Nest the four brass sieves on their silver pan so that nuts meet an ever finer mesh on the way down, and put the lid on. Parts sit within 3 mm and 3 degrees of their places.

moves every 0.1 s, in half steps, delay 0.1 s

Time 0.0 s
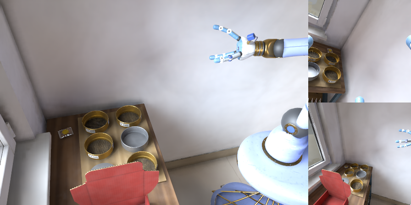C542 R567632474401506508508497600142t500418647i571541647m429541647e657591401

hold
B503498504
B510493513
B519485526
B528478539
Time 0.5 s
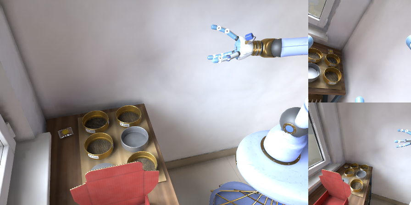C542 R561631473400506504504497600142t500418647i571541647m429541647e654591405

B536473549
B543469557
B547467563
B549466565
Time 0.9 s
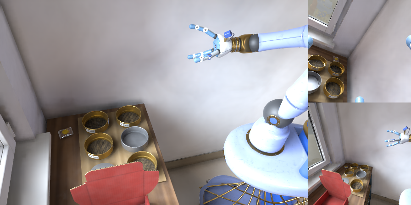C542 R538632473401506488488497599142t500418647i571541647m429541647e640591420

B548466564
B545468560
B539472552
B531477542
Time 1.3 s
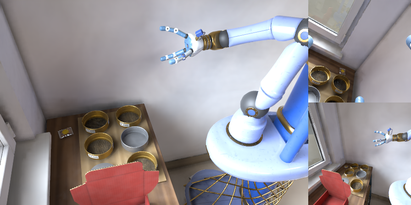C542 R512632468404506472471497596142t500418647i571541647m429541647e623591433

B522482531
B512490517
hold
hold
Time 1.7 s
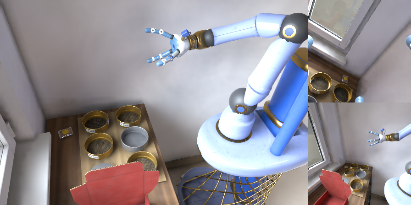C542 R504632465406506466466497594142t500418647i571541647m429541647e616591437

hold
hold
hold
hold
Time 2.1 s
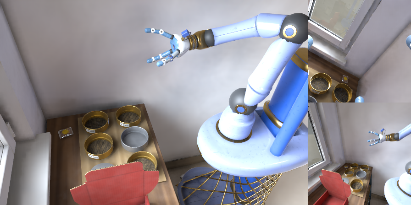C542 R504631465406506466466497594142t500418647i571541647m429541647e616591437

R488512503498504496500
R471526505497508488500
R449550507494514477500
R433568509491520471500
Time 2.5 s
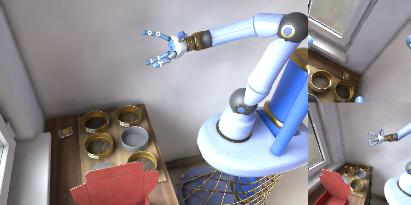C542 R499637466405514471471502596142t500418647i571541647m429541647e613591438

R421584508489524467500
R417590505490526465500
R417592505490528463500
R417592505490528463500
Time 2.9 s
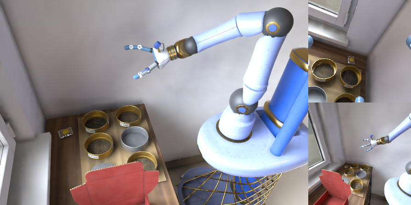C542 R482656468408535485489515598142t500418647i571541647m429541647e598589443

R417594505490528463500
R415594505490528463500
R415594507490526463500
R417592507490526465500
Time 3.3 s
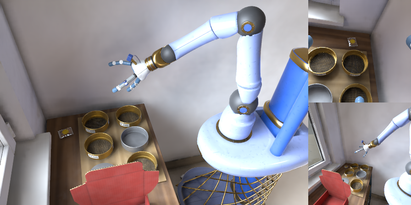C542 R464677469419558497512522597142t500418647i571541647m429541647e577592448

R423586506491524467500
R429578504491522471500
R429580506493524471500
R425590506493526467500
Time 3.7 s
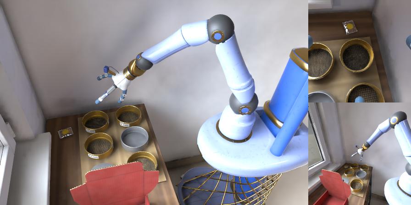C542 R449695471434575504533524591142t500418647i571541647m429541647e553602445

R427594506493524467500
R435592505493522469500
R453576505494518477500
R472556503498512486500
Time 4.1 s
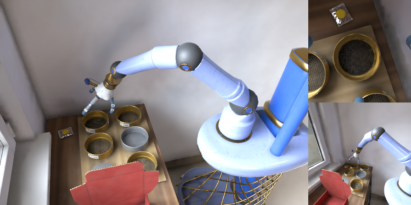C542 R436714471454588507551520584142t500418647i571541647m429541647e531623434

R490530503499506494500
R498512502
hold
hold
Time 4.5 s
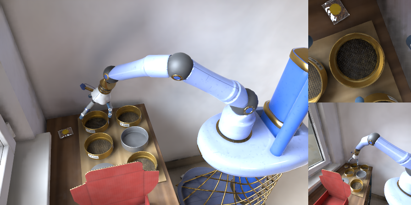C542 R435718472456590508554519582142t500418647i571541647m429541647e528627434

R504514496
R505530492500500498500
R500546496498500486500
R492558501495500473500
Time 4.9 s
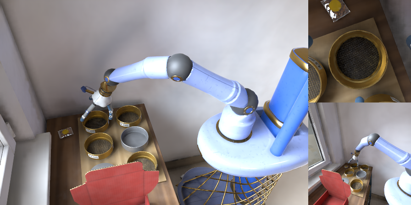C542 R436723471460591507554517582142t500418647i571541647m429541647e526630434

R487566505493500467500
R490564503493502469500
R494550501496500479500
R498532502499500492500
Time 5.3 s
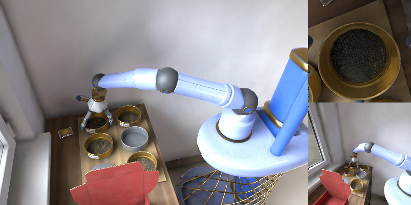C542 R434736471480598504557508582142t500418647i571541647m429541647e517648439

R500514502
R500504500500500500500
hold
hold
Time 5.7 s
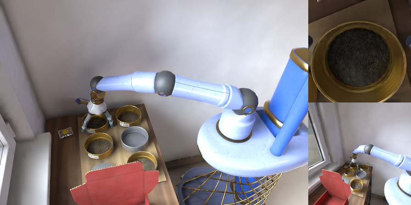C542 R434738471481598504557508582142t500418647i571541647m429541647e517650439

hold
hold
R498498500
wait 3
Rt500506500i495497500m505497500
Rt500511500i491495500m509495500
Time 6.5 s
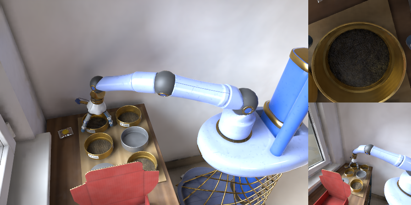C542 R434738471481598504557508582142t500420647i570540647m430540647e517650439

Rt500511500i490494500m510494500
Rt500509500i491495500m509495500
Rt500502500i500500501m501500500
Rt500501502i493496502m508496502
Rt500507503i485491503m515491503
Rt500512503i480489502m520488503
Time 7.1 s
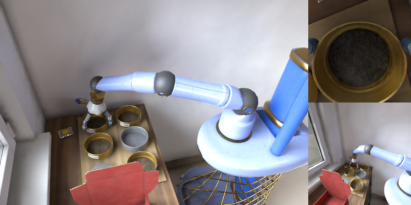C542 R434738471481598504557508582128t500427647i561535647m438536647e517650439

R502492498i482490502m518489503
R506480497
R517460494m518490503
R533440489500498500500
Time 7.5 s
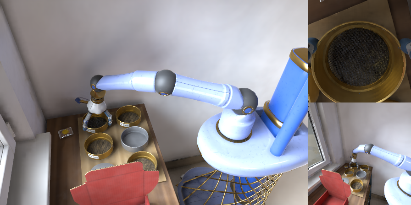C542 R435734470481598504557508582125t500428648i560535647m438535647e518646438

R552434481500496500500
R567440471500494500500e547414457
R578456462500492498500
R583472457500492498500
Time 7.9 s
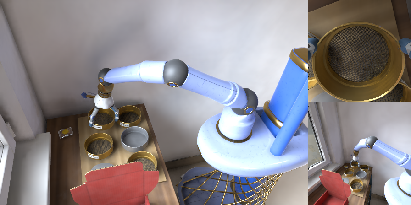C542 R448723465479598503554509584125t500428648i560535647m439535647e527629430

R586486453500492498500
R588494449500492498500
R586500449500492498500
R586504449498492496500
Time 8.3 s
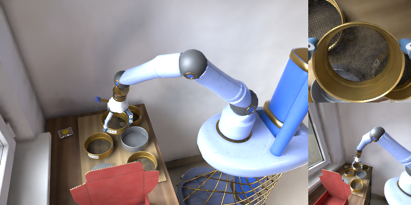C542 R466721455479598502549509587125t500428648i560535647m439535647e540615424

R584506453498494496500
R577508456500494498500i484489502m517490502
R562508464500494498500
R543506476
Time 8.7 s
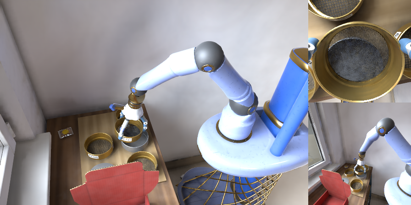C542 R482723446479598501545508589125t500428648i561534647m439535647e550607421

R521504488
hold
R502500498
hold
hold
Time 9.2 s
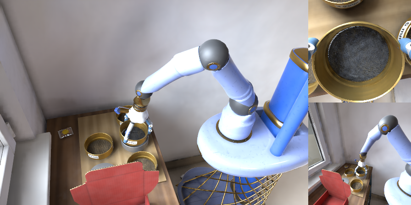C542 R485724444480598501545508589125t500428648i561534647m439535647e551607421

R500500502501500490500m516489502
R500502504504500482500
R500504504504500482500
R500502504501500490500
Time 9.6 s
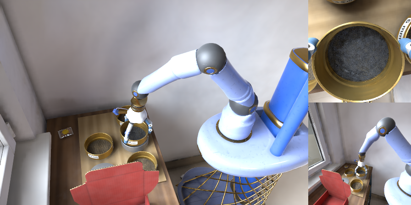C542 R485725445490599503545502589125t500428648i561534647m439534647e548610418

R500504504500500496500
R502510500
R500512498
R500510500
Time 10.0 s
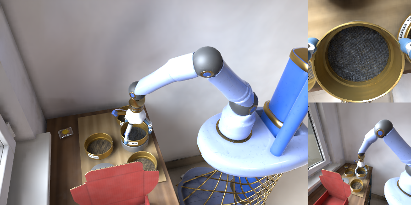C542 R485727445492600503545501589125t500428648i561534647m439534647e546611418

R500508500
R500508500
hold
hold
